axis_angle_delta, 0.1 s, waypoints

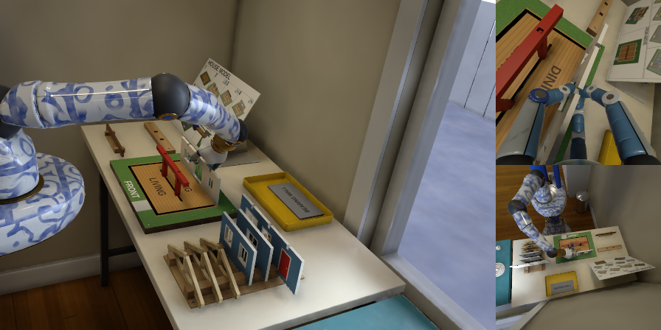R 617 203 75, -2 71 -70, 100 2 -1, 3, tips 0 -14 147, 5 4 145, -7 4 144. Base. Camera 43 -1010 764, 47 76 -46, 88 -46 13

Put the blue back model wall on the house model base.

position: -0.1 -0.1 -0.2; gripper: 0.1; thumb: 0.0 -0.1 0.0; index: 0.0 0.0 0.0; middle: 0.0 0.0 0.0
base: 0.0 0.0 0.0
